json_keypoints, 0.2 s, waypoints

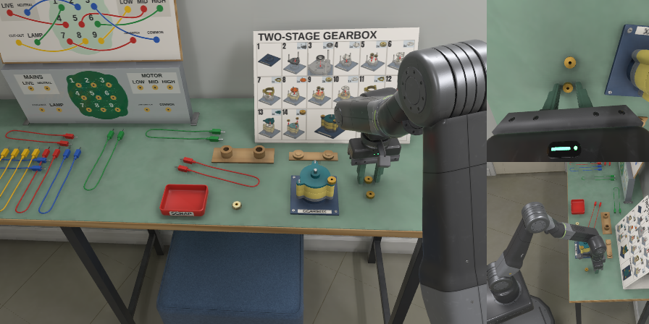R 554 -106 15, -1 0 -100, 23 97 0, 30. Base. Camera -88 352 861, 68 -15 -71, -29 -95 -8
{"arm": {"points": [554.5, -106.1, 135.5, 547.9, -130.5, 15.5, 559.7, -81.4, 15.5]}, "base": [0.0, 0.0, 0.000]}

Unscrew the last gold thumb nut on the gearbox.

{"arm": {"points": [554.2, -105.8, 149.7, 540.9, -127.2, 29.8, 566.2, -83.5, 29.7]}, "base": [0.5, 0.5, 0.000]}
